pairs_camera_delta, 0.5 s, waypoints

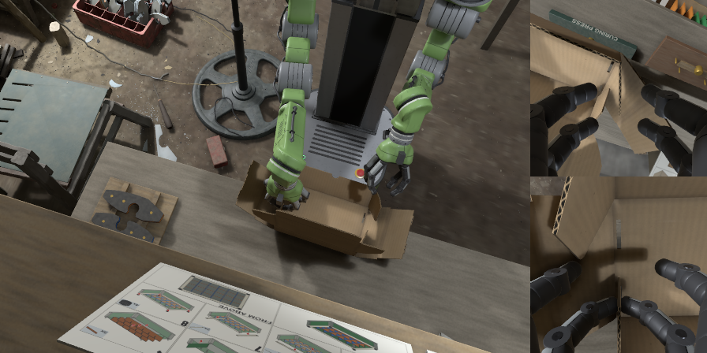R 54 69 1432, 1 39 92, 94 30 -14, 65, tips 18 -40 147, 18 41 147, -18 7 143, -18 -7 143. L 322 29 1385, -18 83 52, 98 10 18, 38, tips 19 27 146, 18 -27 146, -18 -27 147, -18 27 147. Base. Camera 1400, -2 -38 -92

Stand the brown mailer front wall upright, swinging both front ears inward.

R: position x=+0 y=+1 z=+1 rotation rx=+0.1 ry=+0.1 rz=-0.1 grip=+1 thumb thumb_x=+0 thumb_y=+0 thumb_z=+0 index index_x=+0 index_y=+0 index_z=+0 middle middle_x=+0 middle_y=-12 middle_z=-6 ring ring_x=+0 ring_y=+12 ring_z=-6 | L: position x=-4 y=+25 z=+15 rotation rx=+0.1 ry=+0.0 rz=+0.0 grip=-8 thumb thumb_x=+0 thumb_y=-5 thumb_z=+0 index index_x=+0 index_y=+4 index_z=+0 middle middle_x=+0 middle_y=+5 middle_z=+0 ring ring_x=+0 ring_y=-7 ring_z=+0 | base forward=+0 left=+0 turn_left=+0.0
